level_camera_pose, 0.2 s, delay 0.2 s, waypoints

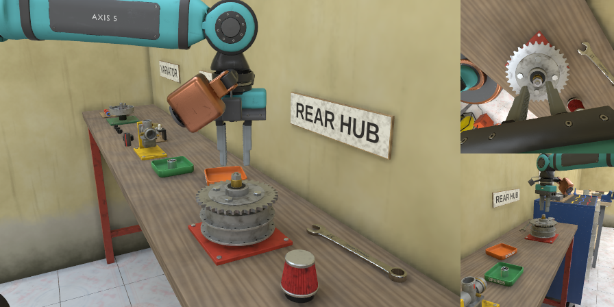R 1 227 698, 0 100 0, 100 0 -9, 30. Camera 385, -1 30 95, 100 3 0
R500557425500600500600500491030

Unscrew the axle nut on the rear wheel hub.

R500563425500600500600500492030
